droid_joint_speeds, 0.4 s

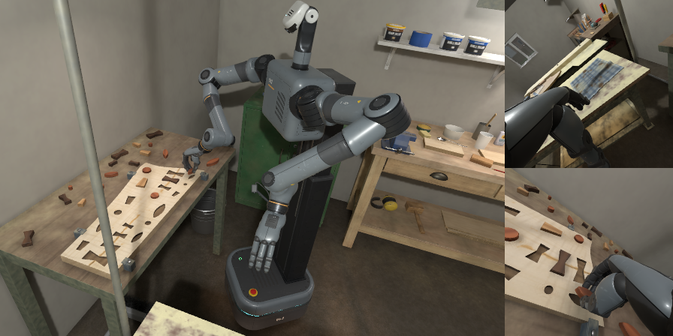R joints 56 50 -100 122 28 -97 148, 431 -142 910, 0 0 -100, 65 -76 0, 11, tips 17 34 123, 25 62 125, 6 61 124, -13 42 56. L joints 62 119 -103 134 -147 53 -67, 322 457 983, 0 0 -100, -60 -80 0, 96, tips 17 13 122, 29 -106 123, 6 -107 125, -18 -107 121. Torso joints 796. Base. Camera 645 1065 1725, -33 -77 -54, -94 33 11

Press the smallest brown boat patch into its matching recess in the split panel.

[-0.03, -0.09, -0.01, -0.10, -0.01, 0.00, 0.01, 1.00, 0.000, 0.000, 0.000, 0.000, 0.000, 0.000, 0.000, 0.000, 0.000, 0.000, 0.000, 0.000, 0.00, -0.01, 0.00, -0.02, 0.00, -0.01, 0.00, 0.00, 0.000, 0.000, 0.000, 0.000, 0.000, 0.000, 0.000, 0.000, 0.000, 0.000, 0.000, 0.000, 0.000, 0.000, 0.000, 0.000]
